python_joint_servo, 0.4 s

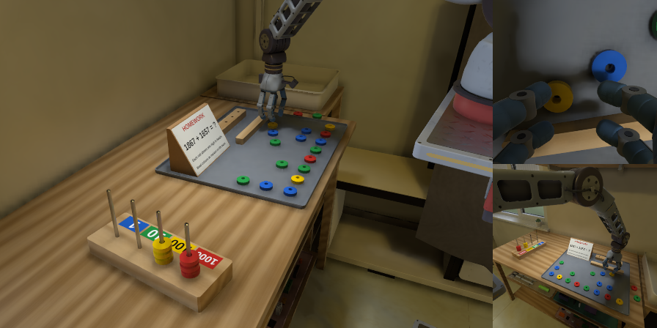R joints 25 80 56 0 45 -116, 814 -301 63, -1 0 -100, -2 100 0, 36, tips 19 -26 147, 18 26 147, -18 26 147, -18 -26 147. Torso joints 578. Base. Camera 178 822 587, 48 -73 -49, -83 -55 1
arm.servo_j([0.434, 1.393, 0.972, -0.001, 0.782, -2.024])
arm.gripper.move(0.036)
arm.move_thumb(0.019, -0.026, 0.147)
arm.move_index(0.018, 0.026, 0.147)
arm.move_middle(-0.018, 0.026, 0.147)
arm.move_ring(-0.018, -0.026, 0.147)
torso.move(0.578)
base.move(0.000, 0.000, 0.000)

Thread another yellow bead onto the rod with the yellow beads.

arm.servo_j([0.457, 1.444, 0.865, -0.002, 0.838, -2.047])
arm.move_index(0.018, 0.027, 0.147)
arm.move_middle(-0.018, 0.027, 0.146)
arm.move_ring(-0.018, -0.027, 0.147)
